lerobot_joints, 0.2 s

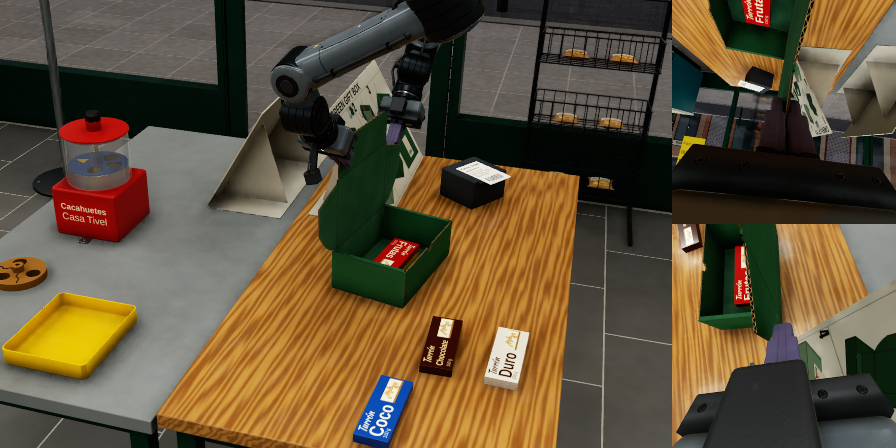R joints 0 36 -67 113 -9 -34 16, 228 40 184, 26 66 -71, 93 -37 0, 0. L joints 62 66 -94 92 -63 36 -4, 329 297 276, -34 -66 -67, 89 -45 0, 7. Torso joints 657. Base. Camera 326 1838 948, 1 -88 -47, -100 -2 2
{"right_j1.pos": -0.3, "right_j2.pos": 36.1, "right_j3.pos": -66.9, "right_j4.pos": 113.4, "right_j5.pos": -9.0, "right_j6.pos": -33.9, "right_j7.pos": 16.2, "right_grip.pos": 0, "left_j1.pos": 61.6, "left_j2.pos": 66.0, "left_j3.pos": -94.4, "left_j4.pos": 91.9, "left_j5.pos": -63.3, "left_j6.pos": 35.7, "left_j7.pos": -4.4, "left_grip.pos": 7, "t1.pos": 656.6, "forward.pos": 0.0, "left.pos": 0.0, "turn_left.pos": 0.0}

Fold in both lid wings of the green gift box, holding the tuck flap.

{"right_j1.pos": -2.2, "right_j2.pos": 35.2, "right_j3.pos": -68.6, "right_j4.pos": 113.9, "right_j5.pos": -5.3, "right_j6.pos": -34.9, "right_j7.pos": 12.9, "right_grip.pos": 0, "left_j1.pos": 61.6, "left_j2.pos": 66.0, "left_j3.pos": -94.4, "left_j4.pos": 91.9, "left_j5.pos": -63.3, "left_j6.pos": 35.8, "left_j7.pos": -4.4, "left_grip.pos": 0, "t1.pos": 656.6, "forward.pos": 0.0, "left.pos": 0.0, "turn_left.pos": 0.0}
